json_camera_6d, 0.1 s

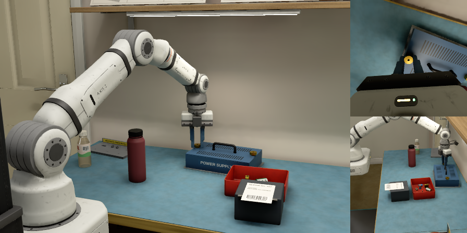R 81 100 1565, 2 97 25, 100 -1 -5, 22. Base. Camera 546, -2 -97 -24
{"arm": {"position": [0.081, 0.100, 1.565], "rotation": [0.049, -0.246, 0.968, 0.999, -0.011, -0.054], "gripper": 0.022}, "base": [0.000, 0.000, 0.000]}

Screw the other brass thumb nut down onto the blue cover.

{"arm": {"position": [0.081, 0.101, 1.565], "rotation": [0.068, -0.246, 0.967, 0.997, -0.006, -0.072], "gripper": 0.034}, "base": [0.000, 0.000, 0.000]}
